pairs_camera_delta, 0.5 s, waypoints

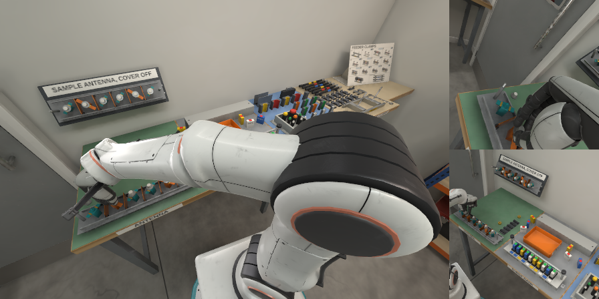R -395 172 571, -6 69 72, -91 -34 25, 4, tips 21 52 177, 33 76 177, 8 79 177, -15 61 79, -32 59 73. Base. Camera 611, 0 -70 -71

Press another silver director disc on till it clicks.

position x=-27 y=-24 z=-14 rotation rx=+0.1 ry=-5.2 rz=-5.2 grip=+16 thumb thumb_x=+0 thumb_y=-6 thumb_z=+0 index index_x=+0 index_y=+11 index_z=+0 middle middle_x=+0 middle_y=+9 middle_z=+0 ring ring_x=+0 ring_y=-2 ring_z=+5 little little_x=+0 little_y=-2 little_z=+4 | base forward=+0 left=+0 turn_left=+0.0
